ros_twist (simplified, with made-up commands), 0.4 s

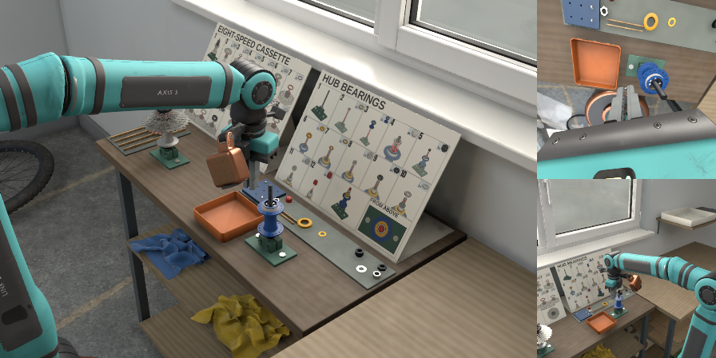R 548 17 153, 0 1 -100, 42 -91 -1, 5. Camera -57 -912 873, 48 69 -54, 82 -58 0

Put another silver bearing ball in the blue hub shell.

twist: {linear: {x: 0.018, y: -0.082, z: -0.035}, angular: {x: 0.00, y: 0.00, z: -0.13}}
gripper: {position: 0.006}
